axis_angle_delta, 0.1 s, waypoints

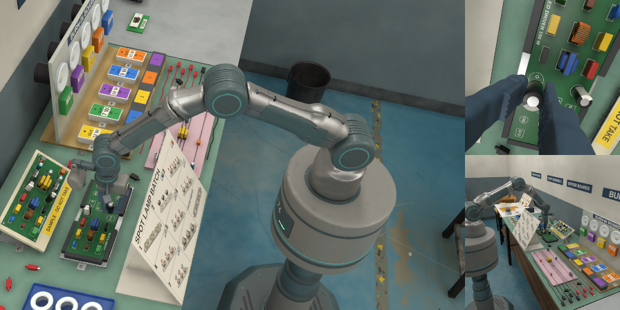R 693 -91 77, 0 0 -100, 94 -35 0, 20. Base. Camera 771 1005 1523, -25 -64 -73, -96 22 15

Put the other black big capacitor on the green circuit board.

position: -0.1 -0.1 -2.2; rotation: -0.67 -0.49 0.56 0.2; gripper: 1.6
base: 0.1 0.1 0.0
